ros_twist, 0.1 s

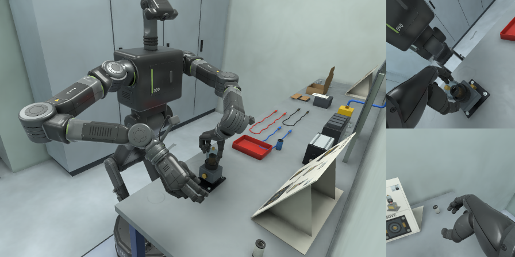R 537 -307 1050, 42 59 -69, 81 -59 -1, 48, tips 15 15 124, 24 78 125, 6 78 125, -10 40 66, -22 39 60. L 416 -69 997, -1 -2 -100, 96 -28 -1, 57, tips 15 -11 124, 24 -83 126, 6 -83 125, -10 -40 66, -22 -40 59. Base. Camera 844 -752 1516, -55 70 -46, 77 64 6

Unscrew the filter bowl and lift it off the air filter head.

right_twist: {linear: {x: 0.000, y: 0.000, z: 0.000}, angular: {x: 0.00, y: 0.00, z: 0.00}}
right_gripper: {position: 0.048}
right_thumb: {thumb_x: 0.000, thumb_y: 0.000, thumb_z: 0.000}
right_index: {index_x: 0.000, index_y: 0.000, index_z: 0.000}
right_middle: {middle_x: 0.000, middle_y: 0.000, middle_z: 0.000}
right_ring: {ring_x: 0.000, ring_y: 0.000, ring_z: 0.000}
right_little: {little_x: 0.000, little_y: 0.000, little_z: 0.000}
left_twist: {linear: {x: -0.003, y: 0.002, z: -0.002}, angular: {x: -0.01, y: -0.02, z: -0.12}}
left_gripper: {position: 0.056}
left_thumb: {thumb_x: 0.000, thumb_y: 0.000, thumb_z: 0.000}
left_index: {index_x: 0.000, index_y: 0.000, index_z: 0.000}
left_middle: {middle_x: 0.000, middle_y: 0.000, middle_z: 0.000}
left_ring: {ring_x: 0.000, ring_y: 0.000, ring_z: 0.000}
left_little: {little_x: 0.000, little_y: 0.000, little_z: 0.000}
cmd_vel: {linear: {x: 0.000, y: 0.000}, angular: {z: 0.00}}
